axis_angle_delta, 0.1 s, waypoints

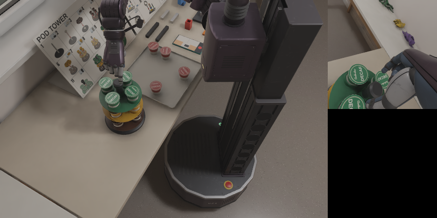R 397 76 263, -1 0 -100, 3 100 0, 37, tips 12 5 104, 12 73 106, 5 37 62, -8 34 55, -18 32 50. Base. Camera 261 708 999, 0 -55 -83, -100 0 0

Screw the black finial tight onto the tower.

position: -3.9 -2.3 2.6; rotation: -0.50 0.80 0.34 0.1; gripper: 3.8; thumb: 0.0 0.0 0.0; index: 0.0 0.0 0.0; middle: 0.0 0.0 0.0; ring: 0.0 0.0 0.0; little: 0.0 0.0 -0.1
base: 0.0 0.0 0.0
